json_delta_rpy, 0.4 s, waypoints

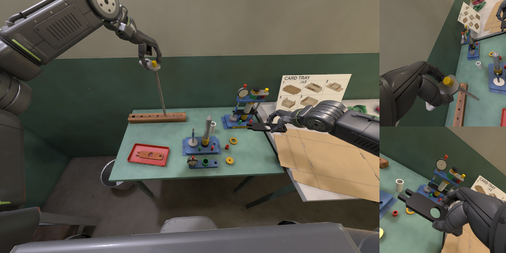R 467 -380 262, 5 15 -99, 98 -20 2, 35, tips 12 15 104, 19 62 105, 6 62 105, -8 35 47, -18 35 43. L 624 110 471, -1 0 -100, -70 72 0, 35, tips 13 -14 105, 19 -61 105, 6 -61 105, -8 -36 47, -18 -35 43. Base. Head -3 50. Camera 132 -6 688, 64 -3 -77, -5 -100 0

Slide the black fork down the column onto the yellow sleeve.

{"right": {"position": {"x": 24.6, "y": 91.2, "z": 54.0}, "rotation": {"roll": 2.0, "pitch": -0.3, "yaw": 5.0}, "grip": 0.25, "thumb": {"thumb_x": 3.9, "thumb_y": 34.6, "thumb_z": -12.6}, "index": {"index_x": -1.7, "index_y": -18.0, "index_z": -5.1}, "middle": {"middle_x": -0.9, "middle_y": -17.2, "middle_z": -6.1}, "ring": {"ring_x": -0.1, "ring_y": 0.0, "ring_z": -0.2}, "little": {"little_x": 0.2, "little_y": 0.4, "little_z": -0.4}}, "left": {"position": {"x": -0.3, "y": 0.4, "z": 1.5}, "grip": 0.25, "thumb": {"thumb_x": 4.4, "thumb_y": -39.0, "thumb_z": -15.0}, "index": {"index_x": -1.6, "index_y": 19.1, "index_z": -6.0}, "middle": {"middle_x": -0.4, "middle_y": 17.4, "middle_z": -7.0}, "ring": {"ring_x": -0.2, "ring_y": 0.6, "ring_z": -0.3}, "little": {"little_x": 0.3, "little_y": 0.0, "little_z": 0.0}}, "base": {"forward": 0.0, "left": -0.1, "turn_left": 0.0}, "head": {"pan": 0.1, "tilt": 0.0}}
